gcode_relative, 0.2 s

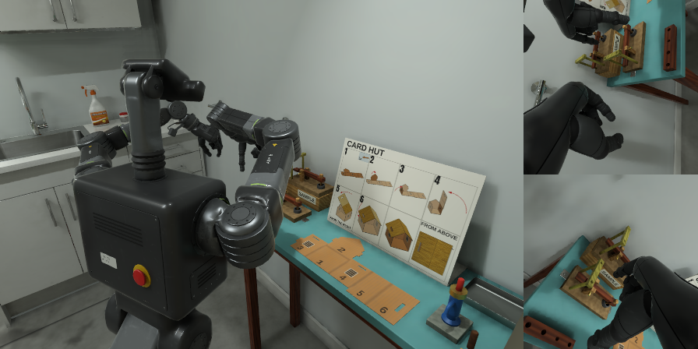R 549 66 191, -9 -22 -97, 91 -41 1, 68, tips 15 -9 124, 15 103 124, 6 43 74, -10 40 66, -22 39 60. L 571 274 193, 33 9 -94, -27 96 -1, 11, tips 15 -29 124, 15 -65 125, 7 -44 74, -10 -40 66, -21 -39 59. Base. Camera -357 -504 623, 78 47 -41, 50 -87 -5

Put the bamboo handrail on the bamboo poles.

T1 G91 G1 X-0.7 Y0.5 Z0.1 A0.0 B0.0 C0.0 S68.2
T2 G91 G1 X0.0 Y0.0 Z0.0 A0.0 B0.0 C0.0 S10.3
